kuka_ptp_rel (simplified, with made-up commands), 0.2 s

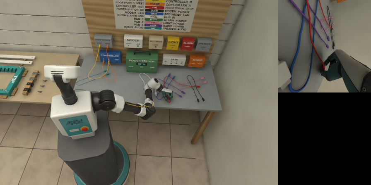R joints -4 49 75 1 -93 60, 216 -688 834, -61 -14 -78, 18 -98 4, 0, tips 14 35 124, 16 56 126, 7 44 66, -10 41 59, -21 40 53. Torso joints 373. Base. Camera -631 -230 2168, 59 -13 -80, -20 -98 1

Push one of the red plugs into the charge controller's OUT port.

PTP_REL {A1 -0.89, A2 1.25, A3 1.51, A4 1.40, A5 -0.93, A6 0.39}
GRIP(0.0)
SET_thumb({thumb_x 0.9, thumb_y -0.8, thumb_z 0.4})
SET_index({index_x 0.0, index_y 1.4, index_z 0.9})
SET_middle({middle_x 0.0, middle_y 0.1, middle_z -1.4})
SET_little({little_x -0.2, little_y 0.5, little_z -1.1})
